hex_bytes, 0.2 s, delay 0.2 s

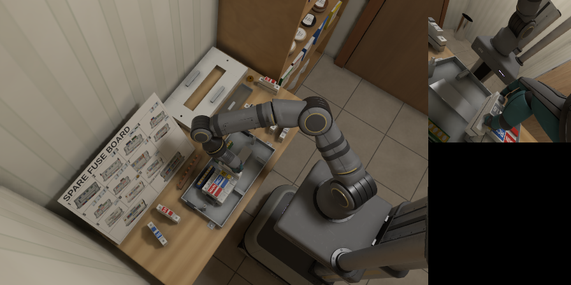R 85 1178 380, 0 100 0, 81 0 -58, 26, tips 13 12 104, 13 64 105, 5 38 53. Base. Camera 1290, 2 93 37, 100 -3 0

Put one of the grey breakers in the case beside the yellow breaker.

800800800800800800DD6800800800800800800800800800800800800
